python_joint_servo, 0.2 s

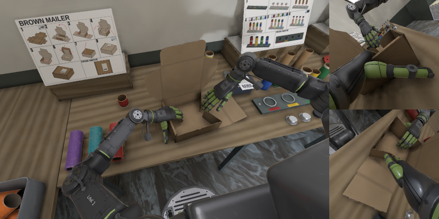R joints 75 43 -76 87 94 -83 -54, 487 -201 79, 3 -32 -95, -10 94 -32, 29, tips 55 104 74, 27 144 97, 4 153 102, -18 145 97, -40 123 85. L joints 47 41 -62 88 115 -46 -70, 470 55 11, 7 -44 -90, -8 89 -44, 80, tips 107 15 71, 21 -80 125, 4 -80 125, -12 -81 122, -28 -83 109. Torso joints 382. Base. Camera 82 173 686, 58 -10 -81, -21 -98 -3
right.servo_j([1.315, 0.743, -1.320, 1.521, 1.639, -1.454, -0.936])
right.gripper.move(0.029)
right.move_thumb(0.055, 0.104, 0.074)
right.move_index(0.027, 0.144, 0.097)
right.move_middle(0.004, 0.153, 0.102)
right.move_ring(-0.018, 0.145, 0.097)
right.move_little(-0.040, 0.123, 0.085)
left.servo_j([0.815, 0.708, -1.088, 1.537, 2.007, -0.809, -1.223])
left.gripper.move(0.080)
left.move_thumb(0.107, 0.015, 0.071)
left.move_index(0.021, -0.080, 0.125)
left.move_middle(0.004, -0.080, 0.125)
left.move_ring(-0.012, -0.081, 0.122)
left.move_little(-0.028, -0.083, 0.109)
torso.move(0.382)
base.move(0.000, 0.000, 0.000)

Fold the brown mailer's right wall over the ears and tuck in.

right.servo_j([1.354, 0.786, -1.264, 1.501, 1.714, -1.517, -0.985])
right.move_thumb(0.056, 0.104, 0.075)
right.move_index(0.027, 0.143, 0.097)
right.move_little(-0.040, 0.123, 0.084)
left.servo_j([0.785, 0.695, -1.079, 1.501, 2.035, -0.820, -1.264])
left.move_thumb(0.107, 0.015, 0.070)
left.move_index(0.021, -0.079, 0.125)
left.move_ring(-0.013, -0.081, 0.122)
left.move_little(-0.027, -0.083, 0.109)
